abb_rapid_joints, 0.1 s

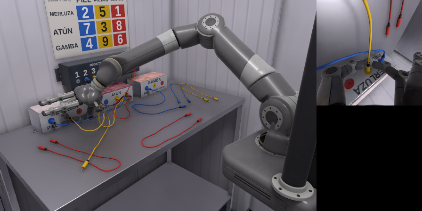R joints 8 55 58 87 -45 27 -49, 688 463 43, 29 63 -72, -16 77 62, 13, tips 0 -20 158, 30 121 161, 0 17 160, -30 120 161. Torso joints 680. Base. Camera -266 682 475, 76 -52 -39, -58 -82 -2
MoveAbsJ [8.5,54.8,58.3,86.6,-45.4,26.8,-48.7], vmax, fine, tool0;
g_MoveTo 13.2;
Set_thumb [0.0,-19.5,157.7];
Set_index [30.3,120.6,160.6];
Set_middle [0.0,16.9,160.0];
Set_ring [-30.3,119.8,161.2];
Set_torso [680.5];
Set_base [0.0,0.0,0.0];

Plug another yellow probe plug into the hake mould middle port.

MoveAbsJ [8.5,54.8,58.4,86.5,-45.4,26.9,-48.8], vmax, fine, tool0;
g_MoveTo 13.6;
Set_thumb [0.0,-19.7,157.8];
Set_index [30.3,123.7,157.9];
Set_middle [0.0,17.2,160.7];
Set_ring [-30.3,124.8,157.2];
